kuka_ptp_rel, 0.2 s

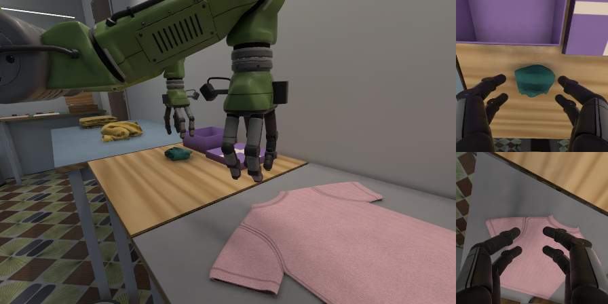R joints 22 -13 61 65 121 147 68, 459 -346 111, 0 0 -100, 86 52 0, 36, tips 18 -26 146, 18 26 147, -18 26 146, -18 -26 146. L joints -8 -5 54 60 127 139 -129, 513 136 91, 0 0 -100, 10 -99 0, 85, tips 18 50 147, 18 -51 146, -18 -51 146, -18 51 147. Torso joints 726. Base. Camera 242 -616 241, 51 81 -28, 84 -54 -4

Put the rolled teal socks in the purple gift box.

R: GRIP(35.6)
L: PTP_REL {A1 -0.21, A2 -0.10, A3 -1.18, A4 0.54, A5 0.98, A6 -1.35, A7 0.69}
L: GRIP(85.5)
